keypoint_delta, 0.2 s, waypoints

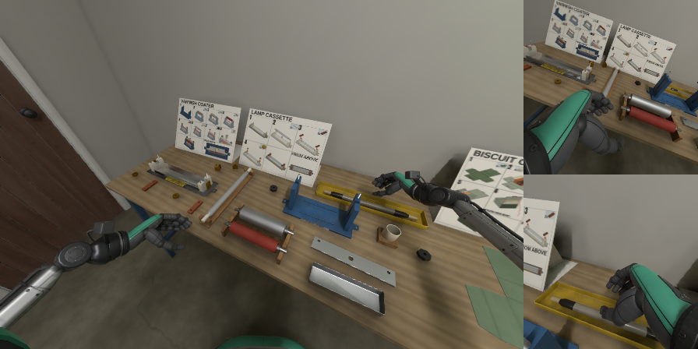R 446 485 480, -43 82 38, 42 -18 89, 36, tips 14 22 124, 21 72 126, 4 72 126, -13 73 122, -27 74 109. L -231 470 274, 78 62 5, 8 -3 -100, 60, tips 15 -10 124, 21 -84 125, 4 -84 125, -13 -85 121, -28 -87 109. Base. Camera 601, 0 65 76, 100 0 0

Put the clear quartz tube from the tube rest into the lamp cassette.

R483461470492489526502478528t501499500i500500500m500500500r500500500 L500500500500500495500500504t500500500i500500500m500500500r500500500l500500500 B500500500
